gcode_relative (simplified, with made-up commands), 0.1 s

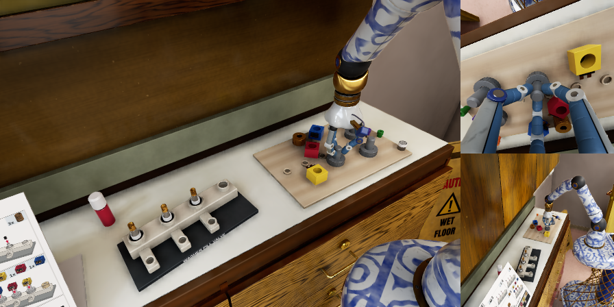R 383 -292 57, 0 0 -100, 95 30 0, 16, tips 0 -16 146, 14 8 146, -13 8 146. Base. Camera 198 358 562, 53 -58 -62, -78 -61 -9

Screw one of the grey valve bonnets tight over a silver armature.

G91 G1 X0.0 Y0.0 Z3.3 A0.0 B0.0 C0.0 S1.4
